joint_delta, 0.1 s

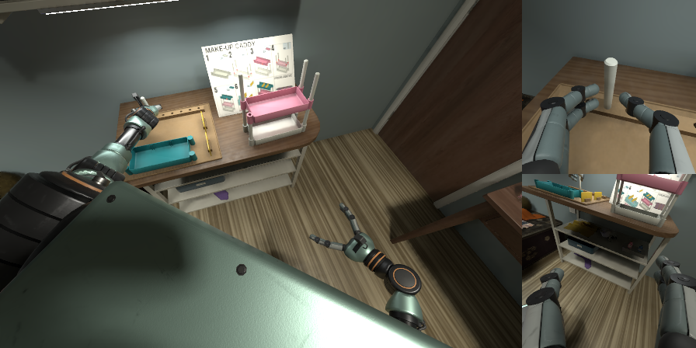R joints -24 12 108 81 -57 -9, 386 -99 36, 46 82 -35, 89 -40 23, 126, tips 0 -75 146, 12 74 147, -12 74 147. L joints 10 50 57 -6 -31 156, 526 799 89, 53 71 -46, 80 -59 0, 28, tips 0 23 146, 12 -22 147, -12 -22 146. Torso joints 711. Base. Camera 113 31 677, 47 22 -86, 43 -90 0

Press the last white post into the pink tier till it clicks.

R499500500501500499500 L565477413481547467491t500495500i500505500m500504500 B500500500
